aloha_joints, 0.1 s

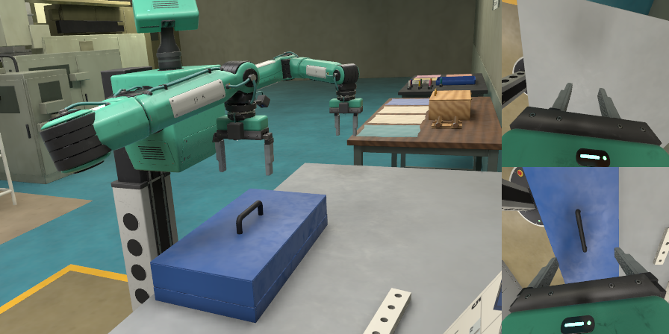R joints 95 66 -78 129 102 -101 -25, 428 -290 243, -1 0 -100, 100 -1 -1, 110. L joints 114 71 -114 112 -83 87 -50, 507 404 180, -1 0 -100, 100 0 -1, 50. Torso joints 679. Base. Camera 871 -1184 526, -42 87 -27, 91 41 -7
[1.988, 1.241, -1.982, 1.961, -1.452, 1.514, -0.878, 0.46, 1.650, 1.151, -1.368, 2.245, 1.779, -1.766, -0.442, 1.00, 0.679, 0.000, 0.000, 0.000]

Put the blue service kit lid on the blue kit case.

done
